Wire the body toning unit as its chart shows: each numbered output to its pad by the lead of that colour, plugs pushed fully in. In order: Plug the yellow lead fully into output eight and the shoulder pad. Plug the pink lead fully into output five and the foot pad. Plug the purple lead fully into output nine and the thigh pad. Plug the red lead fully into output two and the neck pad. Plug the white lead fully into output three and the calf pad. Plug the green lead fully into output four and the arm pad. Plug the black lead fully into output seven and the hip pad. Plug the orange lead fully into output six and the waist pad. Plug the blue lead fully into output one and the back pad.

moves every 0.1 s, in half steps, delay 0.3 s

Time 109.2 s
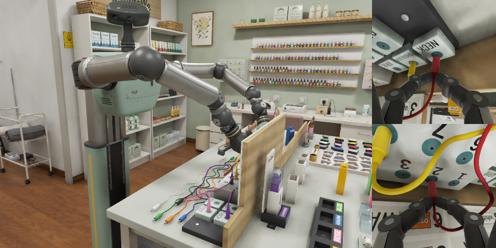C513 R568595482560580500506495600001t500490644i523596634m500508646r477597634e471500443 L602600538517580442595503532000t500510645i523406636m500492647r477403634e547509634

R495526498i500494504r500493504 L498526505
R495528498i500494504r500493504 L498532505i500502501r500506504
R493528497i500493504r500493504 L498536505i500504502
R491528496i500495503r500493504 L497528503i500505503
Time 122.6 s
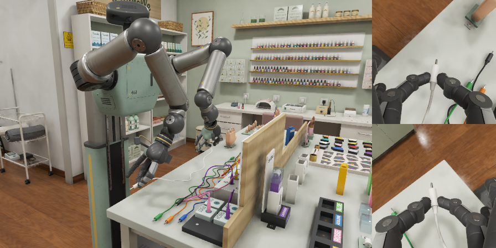C513 R465598451458583464454514588005t500488643i523578645m500511646r477578645e462477443 L536597560513583555597479509005t500512644i523421644m500489646r477421644e540479566

R546468490525494474500e411510440 L526466428462498500500
R546468490525494474500e413518445 L524468428462498502500e521508560
R546468490523494473500e418528449 L524468428463498503500e524518559
R546468490524494471500e424528459 L525470432463498503500e516512547
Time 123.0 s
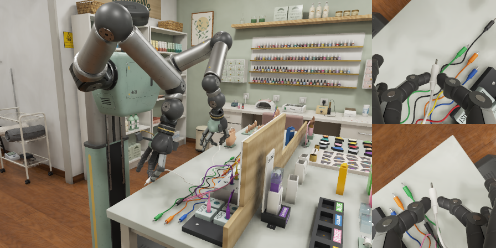C513 R476591449477595480452507587005t500488643i523578645m500511646r477578645e443474431 L541590543510595530598484515005t500512644i523422645m500489646r477422645e541473578

R546470490525494474500e433532465 L525470432464498501500e510506540
R552472488525494474500e442540469 L524468429462498500500e509508537
R554476487526496472500 L525470426462498502500e510514535
R558478489524496471500 L528472425462498502500
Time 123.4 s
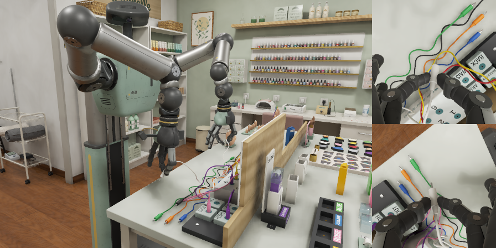C513 R487584447498600498449501586005t500488643i523578645m500511646r477578645e425480421 L547584526508600503598491520005t500512644i523423645m500489646r477422645e545475589

R561480491523494473500 L528474420462498502500
R569486490525494474500 L529478417463498503500
R577492485526494472500 L530484410463498503500
R584500484524494471500 L532492407466498502500e512536483
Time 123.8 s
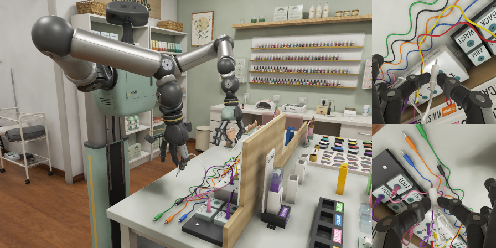C513 R499579444517597516445496584005t500488643i523578645m500511646r477578645e417487417 L552577509507597476597499523005t500512644i523423645m500489646r477422645e547478595

R584508484523494473500 L530502410471498502500
R560530490517496482500 L526516419476498500500
R535552496509498489500 L518534436480498500500
R514564502505500494500 L510550465487500500500
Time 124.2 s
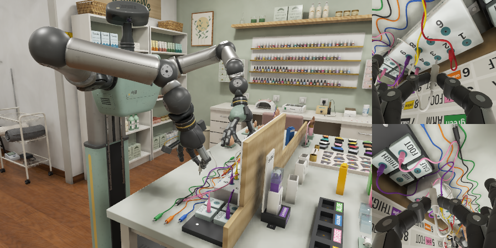C513 R517578441534587535440492580005t500488643i523578645m500511646r477578645e419494416 L559574488506588453597507524005t500512644i523423645m500489646r477422645e550486592

R503564503e520528500 L502560492
R498558504 L497558503
R498546504 L497546503
R497526503 L498526504
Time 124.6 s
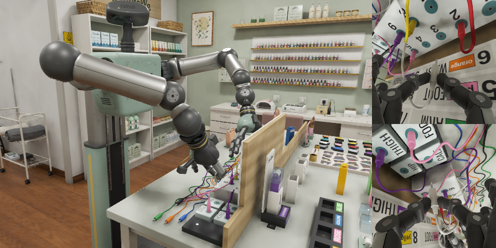C513 R525588439540582542438490578005t500488643i523578645m500511646r477578645e423501415 L563581476505582443597510524005t500512644i523423645m500489646r477422645e551494587

L498510504
R499498502498500499500
hold
hold
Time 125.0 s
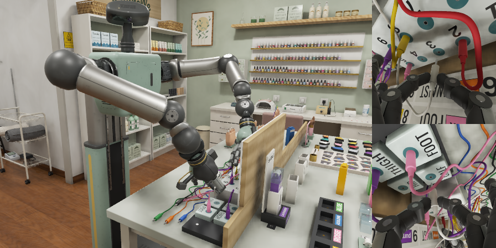C513 R524598439540582542438490578005t500488643i523578645m500511646r477578645e425505415 L563591476505582442597510523005t500512644i523423645m500489646r477422645e552500586

hold
R500496504
L501496503
hold
hold
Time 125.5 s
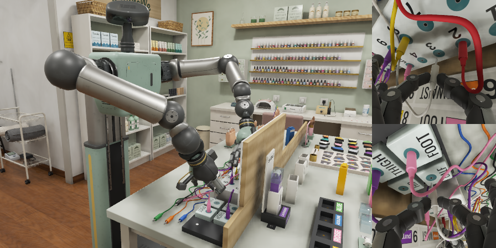C513 R524598439540582541438491578005t500488643i523578645m500511646r477578645e425505415 L563592476505582442597510523005t500512644i523423645m500489646r477422645e552500586

hold
R498508504 L498508504501500498500e498500490
R500516504498500499500 L498518505502500496500
R502516505 L497518501502500496500
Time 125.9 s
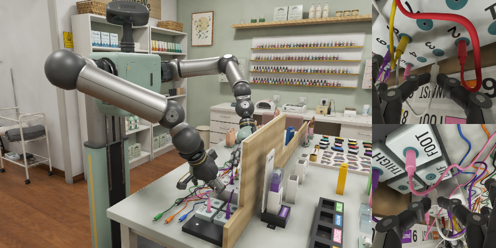C513 R525598440540582541438491578005t500488643i523578645m500511646r477578645e425505415 L563591476505582442597510523005t500512644i523423645m500489646r477422645e552500586

R504512506 L499512497
R505508509 L502508496
R506506507 L502508496
hold
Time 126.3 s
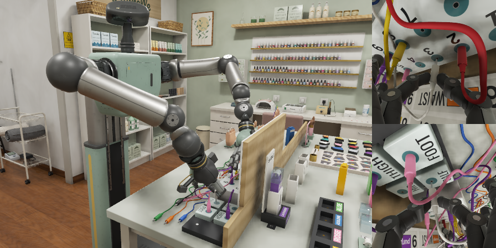C513 R525602440540582541438492578005t500488643i523578645m500511646r477578645e426507416 L563595476507582443597508523005t500512644i523423645m500489646r477422645e552501584

R498502504 L498502499
R498504504 L499504502
R497508501 L498508504
R497510501 L498512505
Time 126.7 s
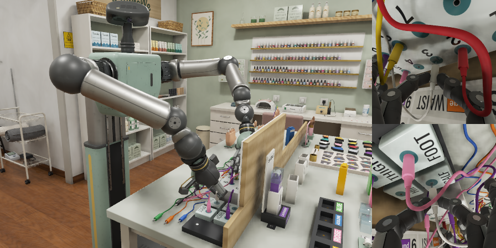C513 R526603441540582541438492578005t500488643i523578645m500511646r477578645e427507416 L564596475507582443597508524005t500512644i523423645m500489646r477422645e552502583

R497512501 L498514505
R497512501500500500500
L500512504
L499506502
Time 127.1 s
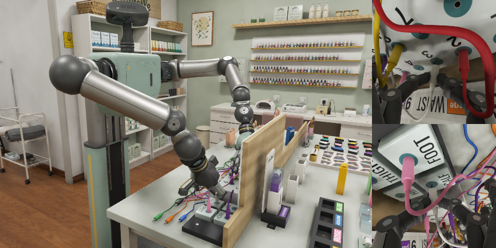C513 R526604441541582541438492578005t500488643i523578645m500511646r477578645e428508416 L564597475507582443597508523005t500512644i523423645m500489646r477422645e552503583

hold
Rm500466478r500501499 Lm500535478
Rt500517492i500506497m500474485r500507496 Lt500483492i500493497m500527485r500494497
R499504502t500504498i500515491m500490496r500517490 Lt500496498i500483491m500510495r500485491
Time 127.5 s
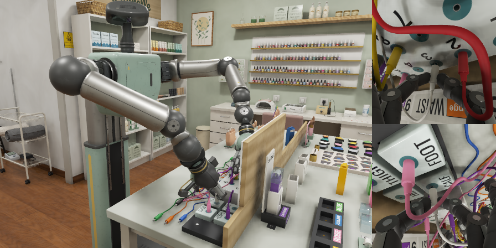C513 R526604441541582541438492578005t500488643i523578645m500511646r477578645e428508416 L564598475507582443597508523005t500512644i523423645m500489646r477422645e552503583

Rt500496501i500519489m500503500r500516490 Lt500504501i500481489m500497500r500481489
Rt500494502i500516489m500504501r500513491 Lt500506502i500484490m500496501r500483489
Rt500494502i500512491m500504501r500511491 L497504503500500500500t500506501i500489492m500496501r500484488
R498498504m500503501r500509493 L495496502t500505501i500493494m500497501r500484486
R498488505t500498500i500503498m500501500 L492486503t500502500m500499500r500485486
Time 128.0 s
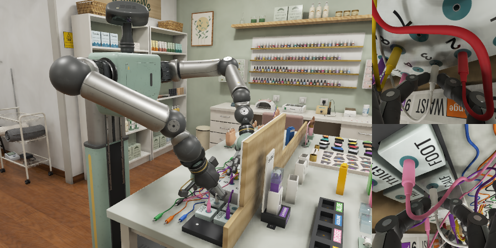C513 R526605441541582541438492578009t500486644i523594637m500513646r477593637e428509416 L564598475507582443597508524009t500514644i523406637m500487646r477410639e552504583

R497478503i500504496 L492476503t500499500r500484485
R497476503t500501500 L495474502t500499500
R499480502i500503497 L498478504r500491490
R501488503 L501488503r500498498
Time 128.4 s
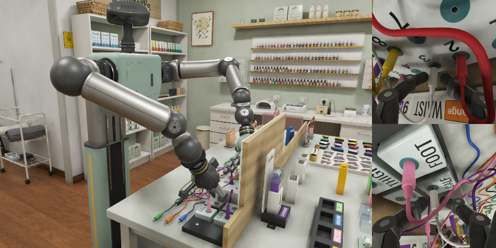C513 R526605441541582541438492578016t500482645i523599633m500516647r477603629e427508416 L564598475508582443597507524017t500518645i523398630m500484647r477402633e552503583

Lr500505505
hold
Rt500502500m500498500 Lt500498500m500502500r500505505
Rt500506500m500495500 Lt500495500m500505500
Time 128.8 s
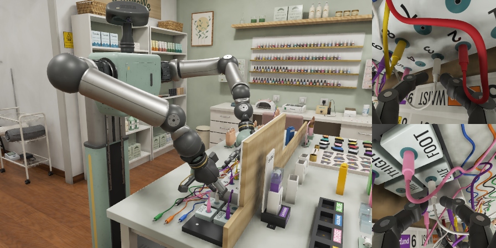C513 R526601441541582541438492578015t500483645i523602629m500516647r477603629e427507416 L564594475507582443597508524016t500518645i523397629m500484647r477391623e552501584

Lt500495500
Rt500506500m500495500 Lt500495500m500505500r500501501
Rt500506500m500495500 Lt500495500m500505500
Rt500506500m500495500 Lt500495500m500505500
